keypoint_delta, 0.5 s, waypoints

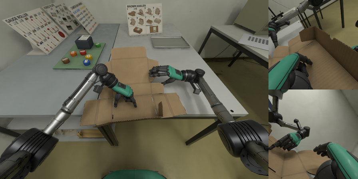R 125 389 410, -81 57 11, -58 -81 -9, 96, tips 13 -13 122, 21 106 124, 4 106 126, -13 107 122, -28 103 103. L -45 451 283, -1 98 -21, -100 0 2, 63, tips 16 7 124, 15 -100 125, 6 -43 75, -10 -40 66, -21 -39 60. Base. Head 0 34. Camera 1186, 0 75 66, 100 0 0

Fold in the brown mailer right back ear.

R463470445483490500498481500t503501501i500500500m500499500l500502500 L500514499512498496481500498t504491502i499508502m500500500r500500500l500500500 B500500500
